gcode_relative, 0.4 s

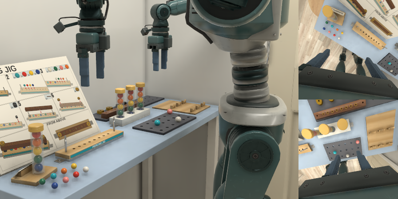R 305 -383 209, 0 0 -100, -34 -94 0, 50. L 399 122 250, 0 0 -100, 0 -100 0, 110. Base. Camera 48 1101 431, 19 -95 -23, -98 -20 0

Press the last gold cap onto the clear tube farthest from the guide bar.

M2
